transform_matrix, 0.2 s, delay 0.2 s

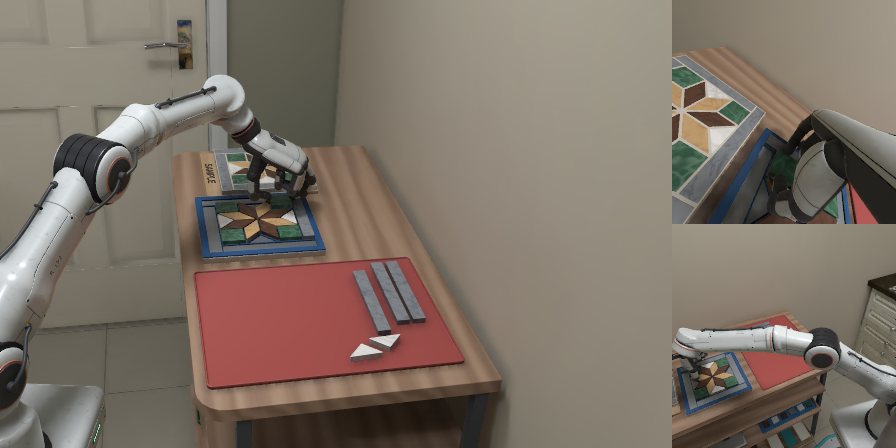R 461 706 30, 0 0 -100, 98 21 0, 23, tips 24 36 155, 24 97 156, 9 64 89, -15 60 80, -31 59 73. Base. Camera 520 -858 891, 4 86 -50, 100 -1 6
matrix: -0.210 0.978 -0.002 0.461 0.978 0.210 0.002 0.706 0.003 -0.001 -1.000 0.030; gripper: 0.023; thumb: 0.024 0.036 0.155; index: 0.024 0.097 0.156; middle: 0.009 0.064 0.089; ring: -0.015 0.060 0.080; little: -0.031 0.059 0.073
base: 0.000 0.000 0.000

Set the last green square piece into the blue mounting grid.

matrix: -0.203 0.979 -0.003 0.460 0.979 0.203 0.001 0.706 0.001 -0.002 -1.000 0.023; gripper: 0.008; thumb: 0.024 0.043 0.153; index: 0.025 0.091 0.154; middle: 0.009 0.064 0.088; ring: -0.015 0.061 0.080; little: -0.030 0.059 0.073
